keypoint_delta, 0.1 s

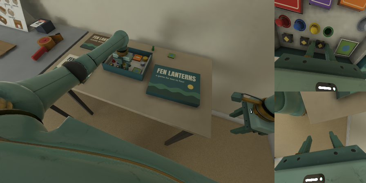R 390 432 121, 1 100 1, 36 -1 93, 60. L -87 532 521, 0 100 1, 93 1 -36, 32. Base. Camera 564, 0 85 53, 100 0 0

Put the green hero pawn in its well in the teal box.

R500500500 L499497500507499498494499503 B500500500
